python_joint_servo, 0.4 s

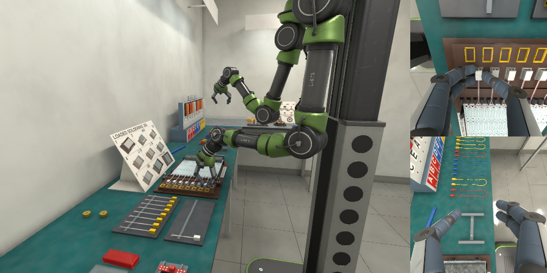R joints 35 9 127 0 -87 126, 446 -562 370, -1 -63 -78, -100 -7 7, 62, tips 0 -40 146, 12 39 146, -12 39 147. L joints -33 -6 94 -22 -54 -145, 440 28 44, 0 0 -100, 100 -9 0, 9, tips 0 14 145, 12 -13 146, -12 -12 147. Torso joints 749. Base. Camera 258 905 481, 20 -95 -24, -98 -20 0
right.servo_j([0.606, 0.163, 2.223, 0.001, -1.512, 2.192])
right.gripper.move(0.062)
right.move_thumb(0.000, -0.040, 0.146)
right.move_index(0.012, 0.039, 0.146)
right.move_middle(-0.012, 0.039, 0.147)
left.servo_j([-0.573, -0.097, 1.643, -0.378, -0.942, -2.532])
left.gripper.move(0.009)
left.move_thumb(0.000, 0.014, 0.145)
left.move_index(0.012, -0.013, 0.146)
left.move_middle(-0.012, -0.012, 0.147)
torso.move(0.749)
base.move(0.000, 0.000, 0.000)

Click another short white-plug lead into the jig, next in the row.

right.servo_j([0.606, 0.162, 2.225, 0.001, -1.512, 2.192])
right.move_thumb(0.000, -0.040, 0.145)
left.servo_j([-0.531, -0.140, 1.754, -0.418, -1.038, -2.462])
left.gripper.move(0.014)
left.move_thumb(0.000, 0.015, 0.145)
left.move_index(0.012, -0.015, 0.146)
left.move_middle(-0.012, -0.015, 0.147)
